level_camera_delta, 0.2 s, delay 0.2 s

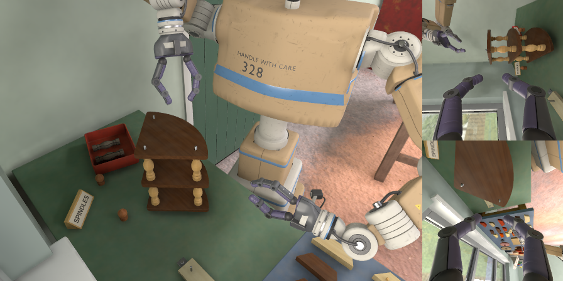R -78 410 635, 9 91 -40, 93 6 36, 40, tips 0 -29 146, 0 28 146. L 106 563 460, -84 0 54, 0 100 0, 35, tips 0 26 146, 0 -26 146. Base. Camera 802, 0 66 75, 100 0 0

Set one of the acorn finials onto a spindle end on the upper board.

R430551564507451521501t500500500i500500500 L459532600500477501499t500501500i500500500 B500500500
